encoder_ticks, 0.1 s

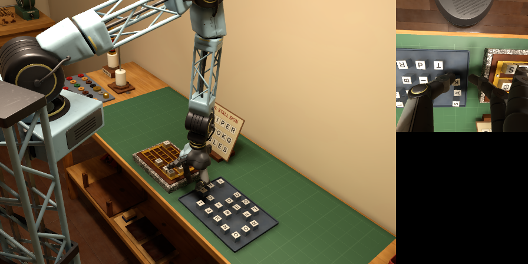R joints 34 65 2 117 -36 -1 -62, 486 -260 79, 1 4 -100, 43 90 4, 28, tips 0 -27 176, 30 119 162, 0 25 178, -30 125 157. Torso joints 855. Camera -579 -743 1094, 76 34 -56, 44 -90 5
2437,2787,2066,3375,1634,2032,1348,28,0,-27,176,30,119,162,0,25,178,-30,125,157,855

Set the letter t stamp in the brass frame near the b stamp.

2494,2802,2060,3370,1604,2019,1323,29,0,-27,176,30,124,157,0,24,178,-30,124,157,855
